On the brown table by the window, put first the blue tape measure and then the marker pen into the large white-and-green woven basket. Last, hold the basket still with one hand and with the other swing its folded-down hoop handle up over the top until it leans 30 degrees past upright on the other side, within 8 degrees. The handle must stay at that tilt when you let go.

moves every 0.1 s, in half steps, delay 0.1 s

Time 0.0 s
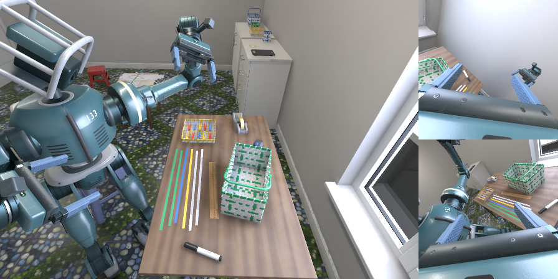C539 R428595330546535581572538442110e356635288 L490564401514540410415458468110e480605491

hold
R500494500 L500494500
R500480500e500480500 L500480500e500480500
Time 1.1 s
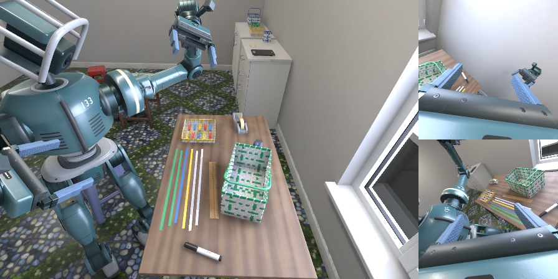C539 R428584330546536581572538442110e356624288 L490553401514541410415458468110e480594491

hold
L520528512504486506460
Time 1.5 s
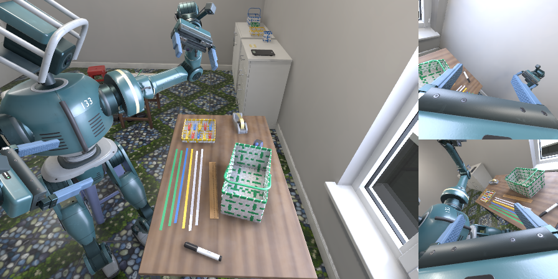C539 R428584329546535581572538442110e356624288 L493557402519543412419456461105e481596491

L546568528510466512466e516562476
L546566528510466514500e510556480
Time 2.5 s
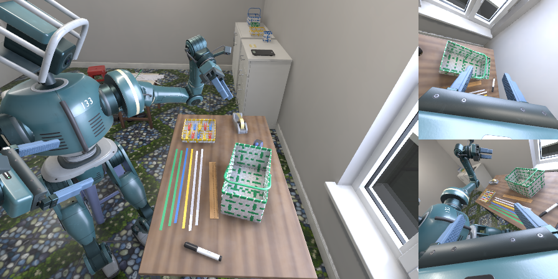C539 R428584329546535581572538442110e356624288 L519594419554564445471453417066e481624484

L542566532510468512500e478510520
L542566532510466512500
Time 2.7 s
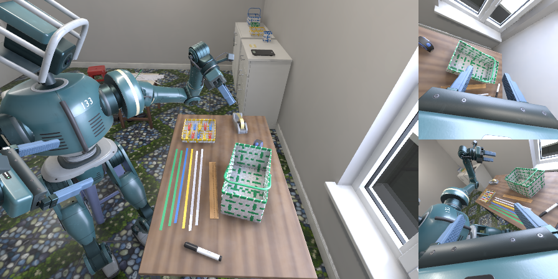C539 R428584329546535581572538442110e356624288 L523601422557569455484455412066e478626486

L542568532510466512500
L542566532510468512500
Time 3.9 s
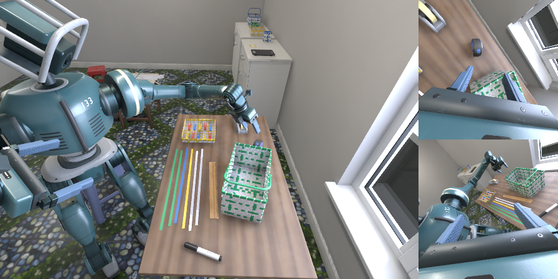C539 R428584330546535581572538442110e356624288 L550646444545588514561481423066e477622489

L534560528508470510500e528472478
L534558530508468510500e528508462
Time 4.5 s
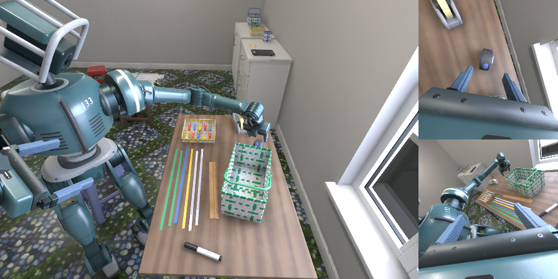C539 R428584330546536581572538442110e356624288 L562666454524590536587497450066e486623478

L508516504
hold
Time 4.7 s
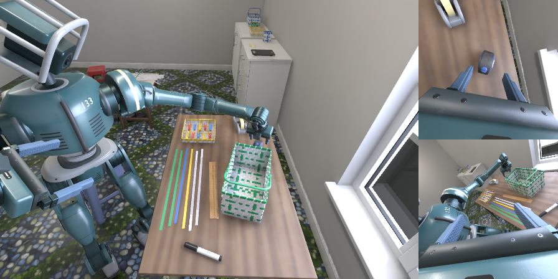C539 R428584329546536581572538442110e356624288 L564670455519590539590500456066e488626471

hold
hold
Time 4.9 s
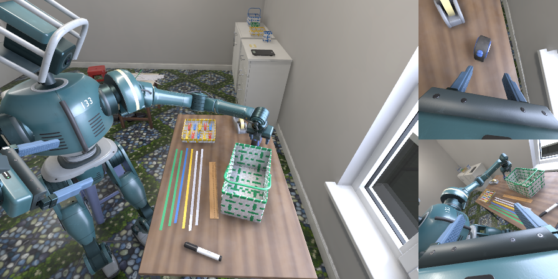C539 R428584329546535581572538442110e356624288 L564670455519590539590500456066e488626471

L492504524500506500500e490484532
L484504548500514500500
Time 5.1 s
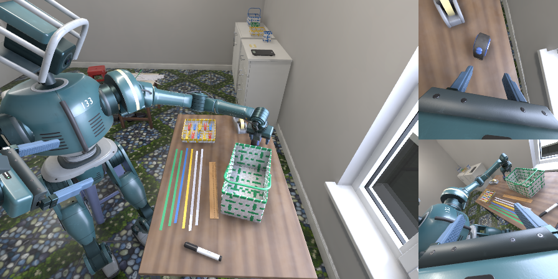C539 R428584329546535581572538442110e356624288 L564670455520590538589500455066e488626471

L484502554500516500500
L488506544500514502500
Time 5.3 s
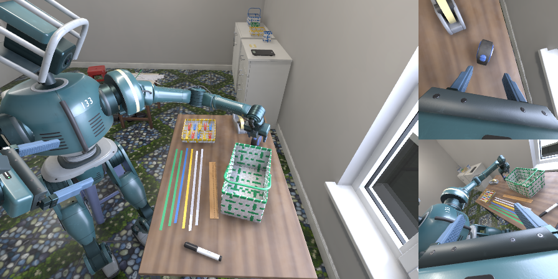C539 R428584330546535581572538442110e356624288 L562670462522590538586500450066e486623478

L498526532500508502500
L508546526
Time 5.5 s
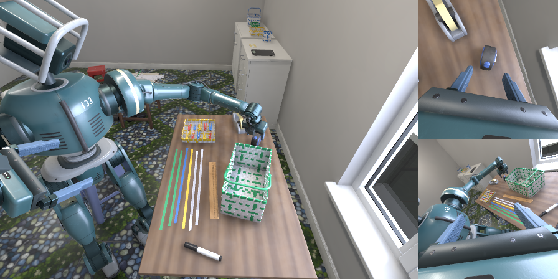C539 R428584329546535581572538442110e356624288 L561671466524590537584500446066e484619483

L514558524
L516558524500500500460
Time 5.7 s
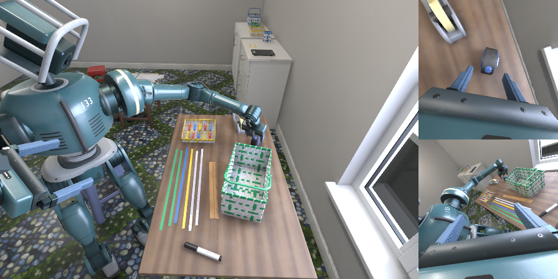C539 R428584330546535581572538442110e356624288 L562677469523590537584500446066e483620484

L514556522500500500460
L512550518500500500460
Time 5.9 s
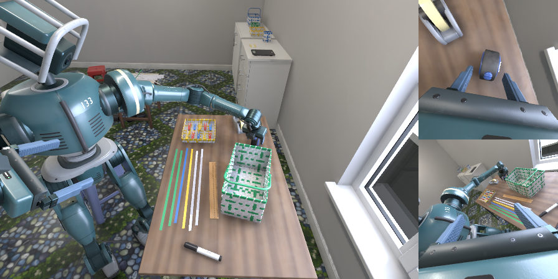C539 R428584330546535581572538442110e356624288 L564684471523590536584500446062e483623482

L508530512502500498460
L502508504500500498460
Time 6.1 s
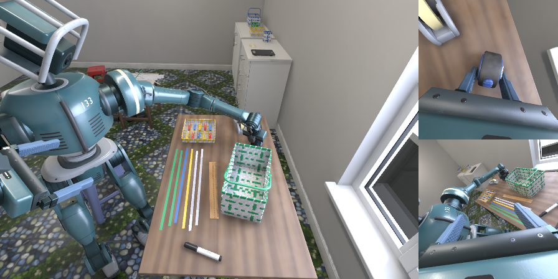C539 R428584330546536581572538442110e356624288 L565689473523590537584500446044e483626480

L500500500500500500460
hold
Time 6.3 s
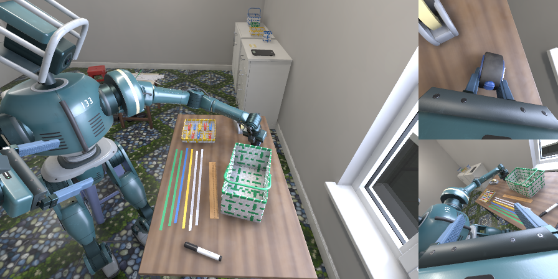C539 R428584330546535581572538442110e356624288 L565689473524590536584500446032e483626480

hold
hold
L500466498
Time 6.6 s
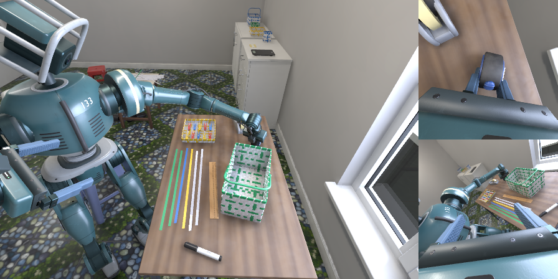C539 R428584329546535581572538442110e356624288 L565689473523590537584500446032e483626480

L498432494
L494412480
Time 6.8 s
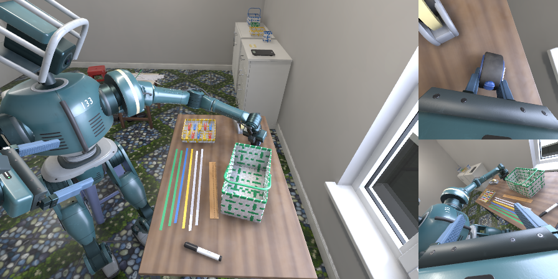C539 R428584330546536581572538442110e356624288 L565687473523590537584500446032e483625480

L488410462500498500500
L486412446
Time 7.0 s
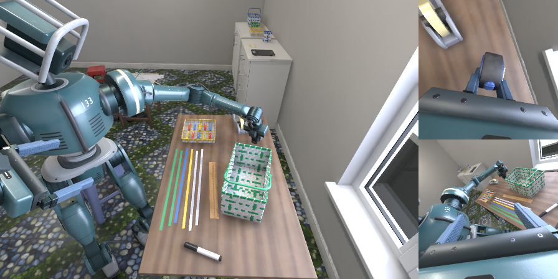C539 R428584330546535581572538442110e356624288 L565677471524590537584500446032e484621482

L484418438500496498500
L482422432
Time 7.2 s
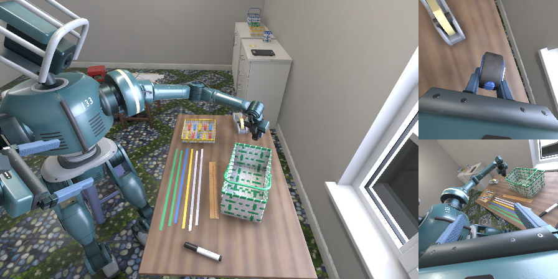C539 R428584330546536581572538442110e356624288 L563668466523590537584500446032e485618482

L482424428500498500500
L480430424498496500500e524490464
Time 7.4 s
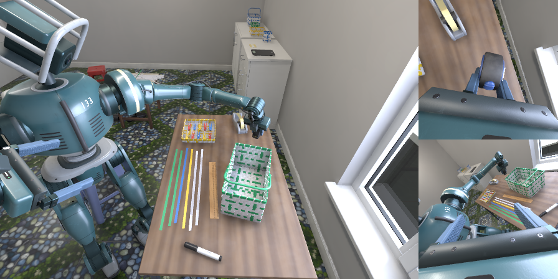C539 R428584330546536581572538442110e356624288 L561659458523590537585500447032e486618480

L478442420e524482464
L477456414500496498500e524486458
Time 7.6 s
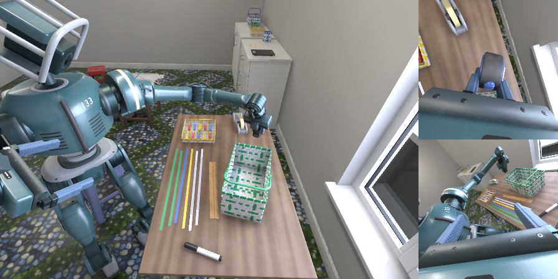C539 R428584330546536581572538442110e356624288 L559652450523590537586500448032e489618476

L475474406500496498500e526488450
L473488402e524492446
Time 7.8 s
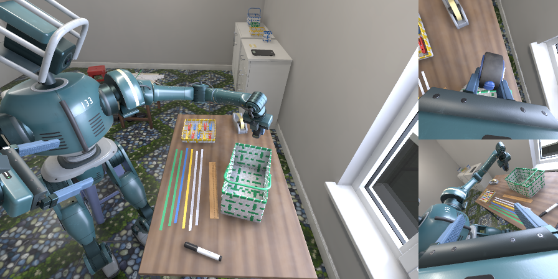C539 R428584330546536581572538442110e356623288 L556647441523590537586499450032e492616471

L473498404498496500500e520494446
L476504416e518492448
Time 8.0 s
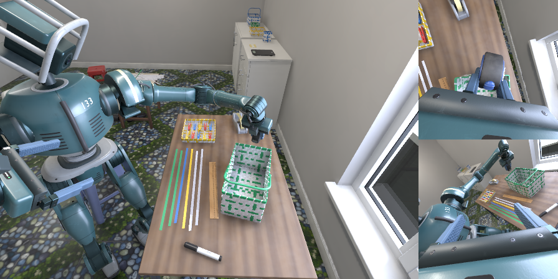C539 R428584330546536581572538442110e356624288 L553645430522590538587499451032e494615465

L482504434500498498500e514490458
L490502464e508490478
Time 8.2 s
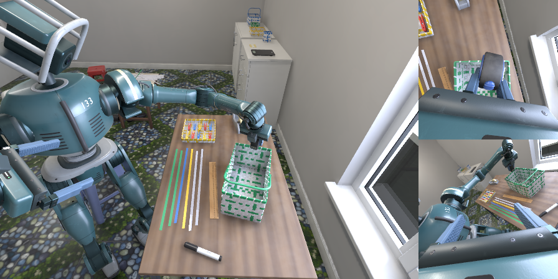C539 R428584329546536581572538442110e356624288 L550646421521590538588499452032e496614459

hold
hold
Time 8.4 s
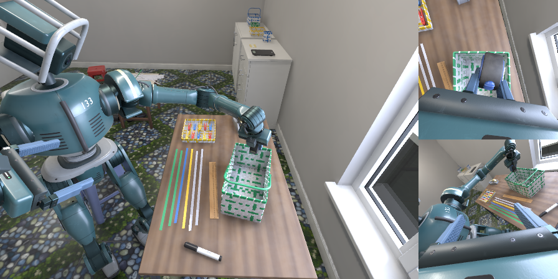C539 R428584329546535581572538442110e356624288 L549646416522590538588498452032e497613457

hold
L500526506500496500500e498500508
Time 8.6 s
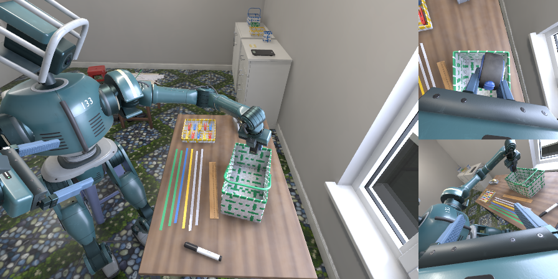C539 R428584330546536581572538442110e356624288 L549647416522590538588498452032e497613457

L502556510500494500500e496504512
L504578510
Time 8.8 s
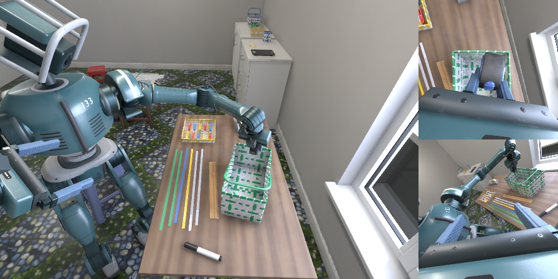C539 R428584329546535581572538442110e356624288 L549649417522590538589498454032e497613457

L502586506
L500590504
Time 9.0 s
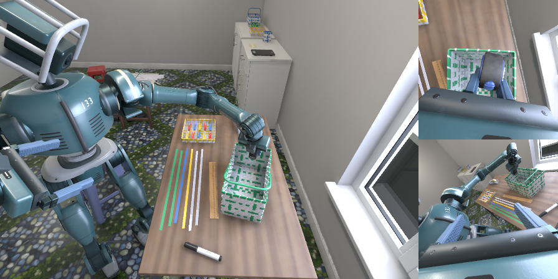C539 R428584330546536581572538442110e356624288 L550657418521590538589499455032e497615458

L498588502
L498584500
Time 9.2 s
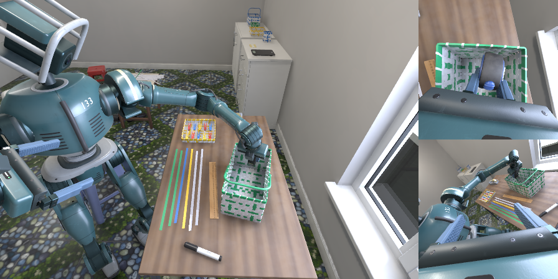C539 R428584330546536581572538442110e356624288 L550668418521590538589499455032e496618459

L500578498
L500562500
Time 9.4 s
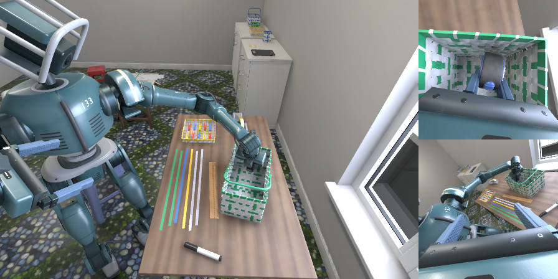C539 R428584330546536581572538442110e356624288 L550677418521590538589499455032e495621458

L498542500
L500518500
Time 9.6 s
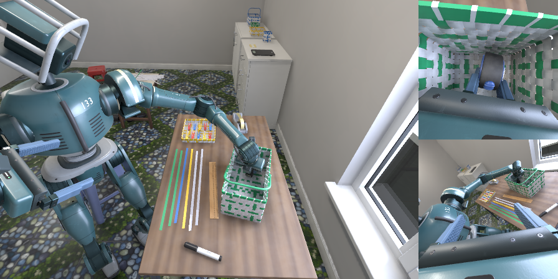C539 R428584330546536581572538442110e356624288 L550685418521590538589499455032e495624457

L500506500500500500518
hold
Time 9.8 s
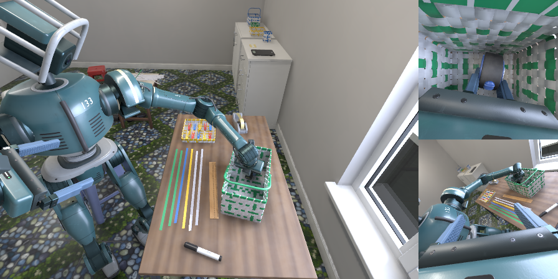C539 R428584330546536581572538442110e356624288 L550688418521590538589498455032e494625456

L498500500
hold
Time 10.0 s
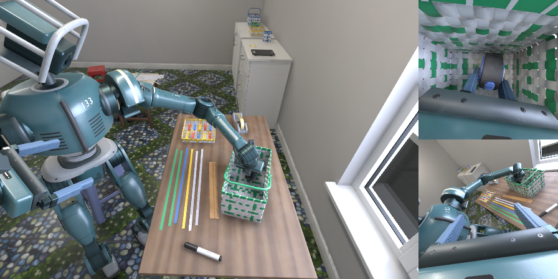C539 R428584330546535581572538442110e356624288 L550688418521590538589498455042e494625456

hold
hold
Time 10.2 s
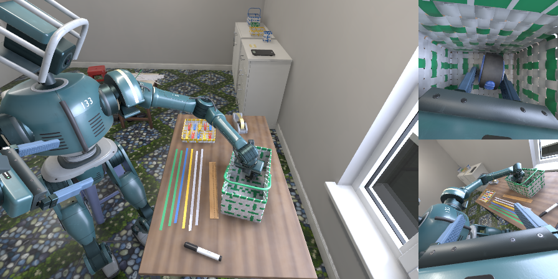C539 R428584330546535581572538442110e356624288 L550688418521590538589498455050e494625456

L500462500
L500424500
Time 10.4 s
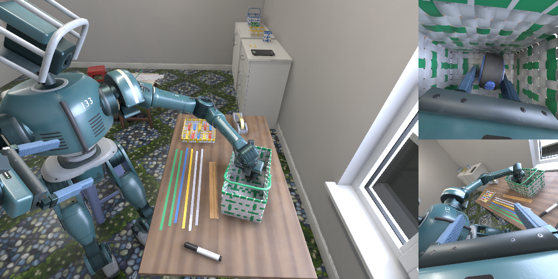C539 R428584329546535581572538442110e356624288 L549687418521590538589499455050e494625456

L502402500
L500400498
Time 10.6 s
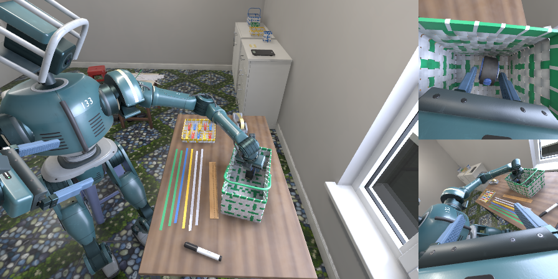C539 R428584330546535581572538442110e356624288 L550677418521590538589498455050e495622458

L500396498
L494400492500502500500
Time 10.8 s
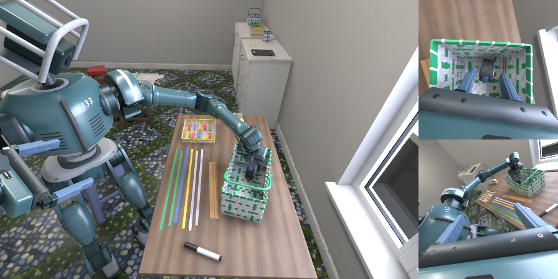C539 R428584329546535581572538442110e356624288 L550666418521590538589498455050e496618459

L480416474500514500500
L464436452502524500496e508476488
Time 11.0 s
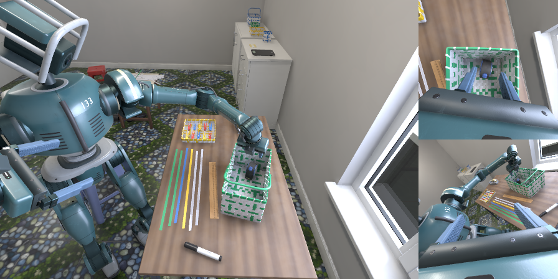C539 R428584330546535581572538442110e356624288 L548655417522590537588498453050e496615459

L456462438502530502500e508476484
L452478432500534502500e508472484
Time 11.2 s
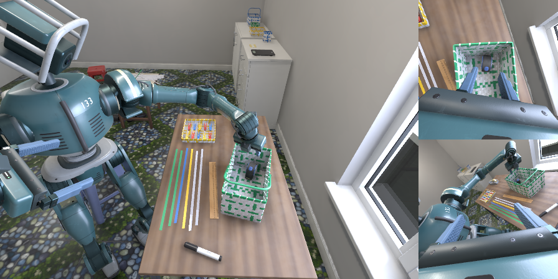C539 R428584330546535581572538442110e356624288 L544649411526590535583498444046e497613458

L450486432500536502500e508474480
L448486432500536502500e508474476
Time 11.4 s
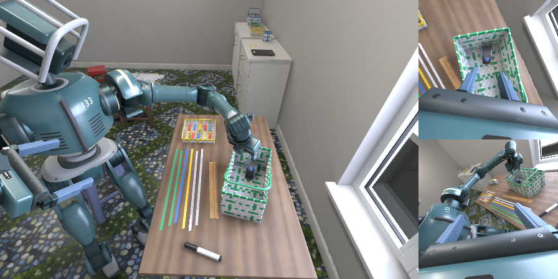C539 R428584330546535581572538442110e356623288 L539647403530590532574499433046e498610456

L448486432500534502500e508474472
L450486432500534502500e506480472
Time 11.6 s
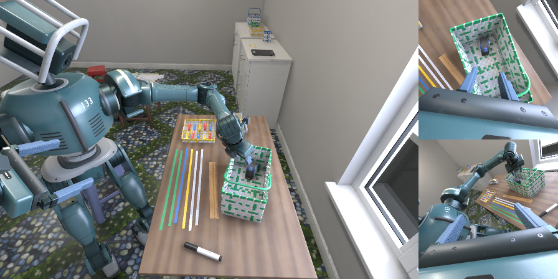C539 R428584329546535581572538442110e356624288 L533645396533590528564500424046e499607454

L450492432500536502500e506484466
L448498430500536502500e506480462
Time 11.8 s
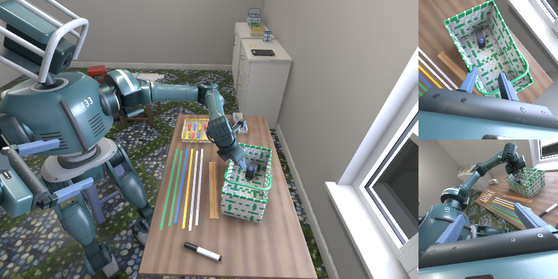C539 R428584330546535581572538442110e356623288 L527644388536590523554500416046e500604450

L448506432500534500500
L448514432500534500500
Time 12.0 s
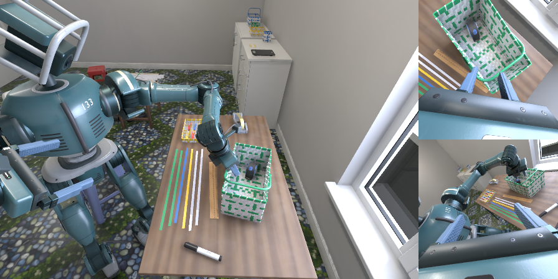C539 R428584329546536581572538442110e356624288 L522644380539590518542500409046e500602446

L448530430500536502500
L448542432500536502500
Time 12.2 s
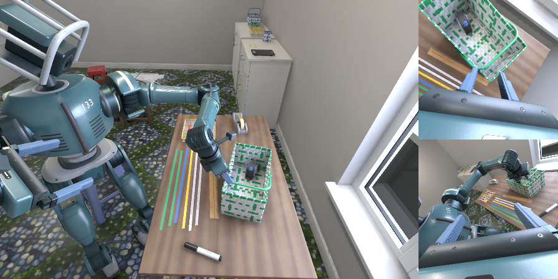C539 R428584330546536581572538442110e357624288 L517645375541590514533500405046e501603441

L446550430498536502500
L446552432498536502500
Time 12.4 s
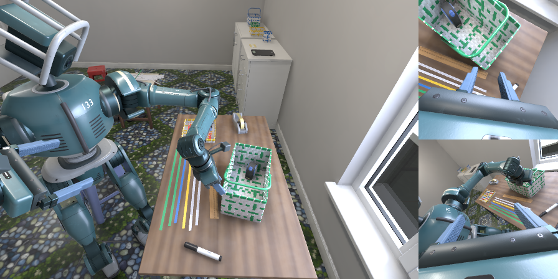C539 R428584330546535581572538442110e357624288 L510651365542591507516501401046e501605436

L448552432500534502500
L448552432500534500500
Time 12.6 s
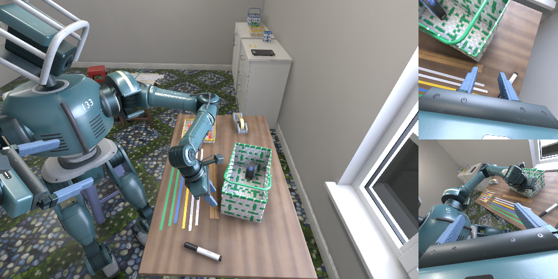C539 R428584330546536581572538442110e357624288 L504657358542591501502500400046e500607431

L446550432500536500500
L446550434500536502500e484516450
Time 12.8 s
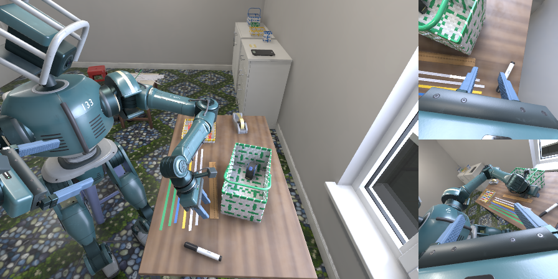C539 R428584329546536581572538442110e357624288 L498663350542591496489501401046e499610425

L450548438500532502500
L458542446500528500500
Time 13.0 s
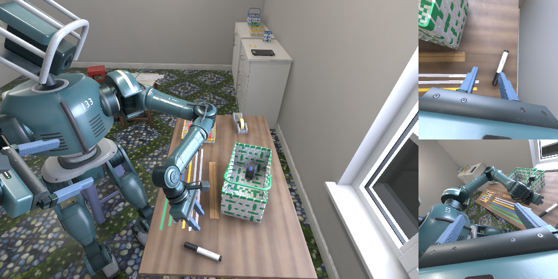C539 R428584330546535581572538442110e356624288 L493668343540591491476501403046e497612419

L476526468498516500500
hold
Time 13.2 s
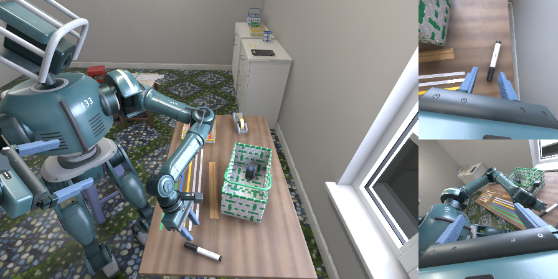C539 R428584329546535581572538442110e356624288 L488673337539591487467501406046e495614414

L500498500
hold
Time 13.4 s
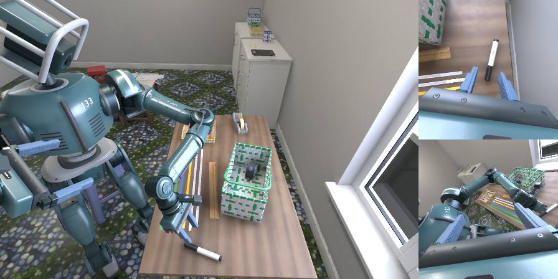C539 R428584330546536581572538442110e356624288 L488673337539591486467500406046e495615414

hold
hold
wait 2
